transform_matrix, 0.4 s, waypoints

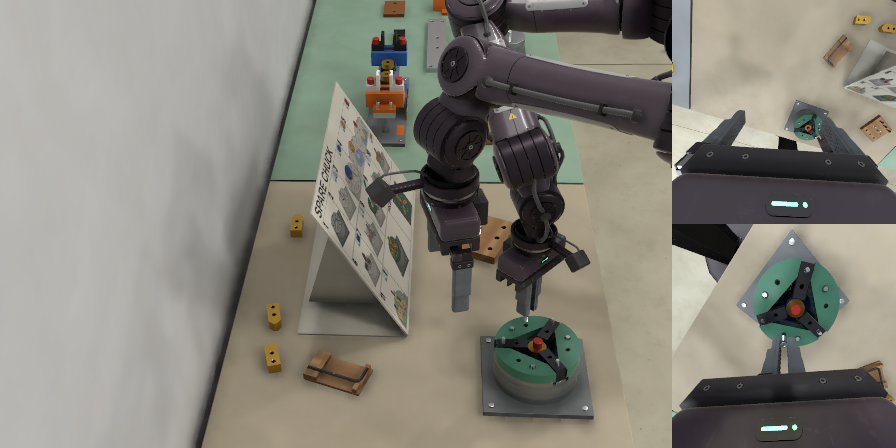R 326 -91 120, 0 0 -100, 84 54 0, 9. L 506 81 367, 0 0 -100, 0 -100 0, 110. Base. Camera 757 979 1161, -10 -79 -61, -98 16 -5
right matrix: -0.544 0.839 0.001 0.326 0.839 0.544 0.002 -0.091 0.001 0.002 -1.000 0.120; gripper: 0.009
left matrix: 1.000 0.000 -0.002 0.506 0.000 -1.000 0.001 0.081 -0.002 -0.001 -1.000 0.367; gripper: 0.110
base: 0.000 0.000 0.000

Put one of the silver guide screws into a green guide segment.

right matrix: -0.544 0.839 0.002 0.325 0.839 0.544 -0.002 -0.091 -0.003 0.001 -1.000 0.119; gripper: 0.000
